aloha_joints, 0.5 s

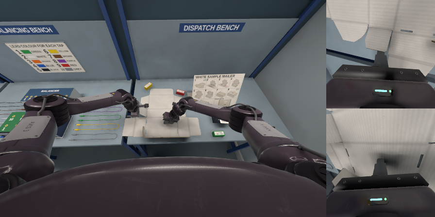R joints 52 22 -90 62 -45 -3 120, 476 -30 15, 0 41 -91, 0 -91 -41, 0. L joints 66 31 -105 72 -45 -22 37, 551 180 57, 28 0 -96, -96 1 -28, 0. Torso joints 945. Base. Camera 121 0 792, 53 -2 -85, -3 -100 0
[1.159, 0.546, -1.838, 1.265, -0.781, -0.378, 0.637, 0.00, 0.900, 0.381, -1.575, 1.076, -0.787, -0.046, 2.098, 0.00, 0.945, 0.000, 0.000, 0.000]

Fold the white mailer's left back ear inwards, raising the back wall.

[1.148, 0.426, -1.795, 1.231, -0.842, -0.419, 0.699, 0.00, 0.891, 0.364, -1.583, 1.044, -0.777, -0.040, 2.088, 0.00, 0.944, 0.000, 0.000, 0.000]
